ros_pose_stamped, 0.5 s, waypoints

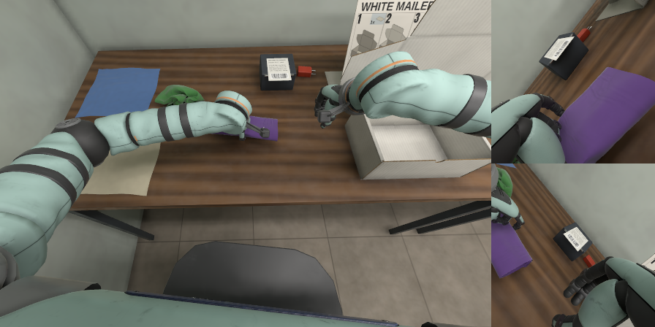R 477 -136 173, -1 0 -100, 98 20 0, 23, tips 13 21 104, 18 57 106, 3 57 105. L 520 52 56, 1 0 -100, -100 7 -1, 43, tips 14 -5 96, 12 -84 98, 5 -38 53. Base. Head 6 54. Camera 131 7 565, 47 6 -88, 10 -100 -1
right_pose: {position: {x: 0.4772, y: -0.1360, z: 0.1732}, orientation: {x: -0.631, y: -0.776, z: 0.000, w: 0.003}}
right_gripper: {position: 0.0226}
right_thumb: {thumb_x: 0.0127, thumb_y: 0.0214, thumb_z: 0.1042}
right_index: {index_x: 0.0175, index_y: 0.0567, index_z: 0.1058}
right_middle: {middle_x: 0.0033, middle_y: 0.0565, middle_z: 0.1047}
left_pose: {position: {x: 0.5203, y: 0.0521, z: 0.0560}, orientation: {x: -0.681, y: 0.733, z: -0.004, w: 0.006}}
left_gripper: {position: 0.0434}
left_thumb: {thumb_x: 0.0138, thumb_y: -0.0051, thumb_z: 0.0963}
left_index: {index_x: 0.0121, index_y: -0.0842, index_z: 0.0977}
left_middle: {middle_x: 0.0052, middle_y: -0.0380, middle_z: 0.0526}
base: {forward: 0.0000, left: 0.0000, turn_left: 0.000}
head: {pan: 0.098, tilt: 0.949}

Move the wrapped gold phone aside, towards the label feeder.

right_pose: {position: {x: 0.4773, y: -0.1359, z: 0.1731}, orientation: {x: -0.631, y: -0.776, z: 0.000, w: 0.003}}
right_gripper: {position: 0.0227}
right_thumb: {thumb_x: 0.0127, thumb_y: 0.0214, thumb_z: 0.1043}
right_index: {index_x: 0.0169, index_y: 0.0570, index_z: 0.1054}
right_middle: {middle_x: 0.0032, middle_y: 0.0565, middle_z: 0.1048}
left_pose: {position: {x: 0.5186, y: 0.0292, z: 0.0718}, orientation: {x: -0.680, y: 0.733, z: -0.004, w: 0.006}}
left_gripper: {position: 0.0284}
left_thumb: {thumb_x: 0.0130, thumb_y: -0.0137, thumb_z: 0.0944}
left_index: {index_x: 0.0135, index_y: -0.0650, index_z: 0.0972}
left_middle: {middle_x: 0.0052, middle_y: -0.0380, middle_z: 0.0525}
base: {forward: -0.0001, left: 0.0001, turn_left: 0.000}
